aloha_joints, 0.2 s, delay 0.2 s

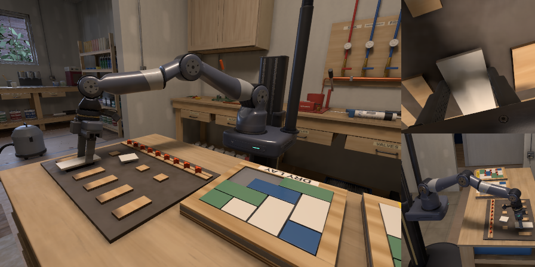R joints 22 76 21 5 72 -21, 737 -248 37, 21 0 -98, 2 100 1, 54. Torso joints 514. Base. Camera 968 419 290, -75 -61 -27, -63 77 2
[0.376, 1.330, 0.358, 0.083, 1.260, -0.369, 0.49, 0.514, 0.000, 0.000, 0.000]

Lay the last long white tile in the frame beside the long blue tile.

[0.340, 1.141, 0.558, 0.076, 1.246, -0.332, 0.40, 0.514, 0.000, 0.000, 0.000]
